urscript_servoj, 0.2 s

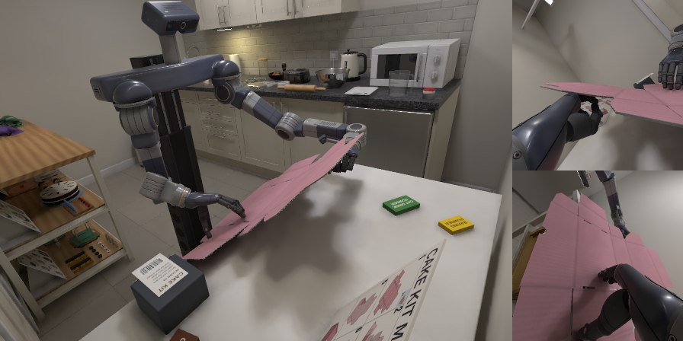R joints 43 -3 -13 119 53 -85 -88, 429 -214 21, 55 2 -83, 43 85 30, 96, tips 16 -10 123, 21 106 124, 4 106 125, -13 107 122, -28 104 102. L joints 16 62 -35 33 114 -76 -88, 650 37 111, 13 -72 -69, -14 67 -73, 0, tips 33 -78 95, 29 -109 121, 5 -41 64, -10 -38 58, -22 -37 54. Torso joints 552. Base. Camera 1000 -652 546, -61 65 -45, 76 64 -11
servoj([0.7547, -0.0444, -0.2311, 2.0813, 0.9321, -1.4840, -1.5285]) # right
rq_move(0) # right
set_thumb([0.016, -0.010, 0.123]) # right
set_index([0.021, 0.106, 0.124]) # right
set_middle([0.004, 0.106, 0.125]) # right
set_ring([-0.013, 0.107, 0.122]) # right
set_little([-0.028, 0.104, 0.102]) # right
servoj([0.2712, 1.0749, -0.6194, 0.5776, 1.9954, -1.3341, -1.5365]) # left
rq_move(255) # left
set_thumb([0.033, -0.078, 0.095]) # left
set_index([0.029, -0.109, 0.121]) # left
set_middle([0.005, -0.041, 0.064]) # left
set_ring([-0.010, -0.038, 0.058]) # left
set_little([-0.022, -0.037, 0.054]) # left
set_torso([0.552])
set_base([0.000, 0.000, 0.0000])

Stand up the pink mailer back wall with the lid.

servoj([0.7103, 0.0877, -0.2680, 2.0243, 0.8474, -1.5787, -1.3191]) # right
set_thumb([0.018, -0.008, 0.123]) # right
set_middle([0.004, 0.104, 0.126]) # right
servoj([0.2716, 1.0979, -0.6415, 0.5917, 1.9748, -1.3673, -1.4859]) # left
set_thumb([0.032, -0.079, 0.095]) # left
set_index([0.029, -0.109, 0.122]) # left
set_little([-0.022, -0.038, 0.055]) # left
set_base([0.000, 0.000, 0.0001])
